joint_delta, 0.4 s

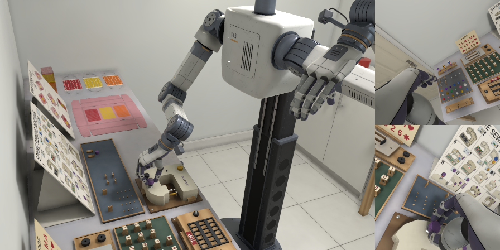R joints 32 9 -66 93 -4 -94 84, 492 7 81, 0 1 -100, 93 -36 -1, 18, tips 14 29 125, 24 61 125, 6 63 124, -10 43 56, -22 42 51. L joints -49 75 100 122 96 -102 17, 320 473 535, 0 0 -100, -100 0 0, 96, tips 15 12 123, 21 -106 124, 4 -106 125, -13 -107 122, -28 -104 102. Torso joints 835. Base. Camera 939 921 859, -48 -74 -48, -85 53 4

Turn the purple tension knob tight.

R512377548349468314762485t502512496i498494498m501497499r500500500l500500500 L501499500503501500502500 T501 B500500500
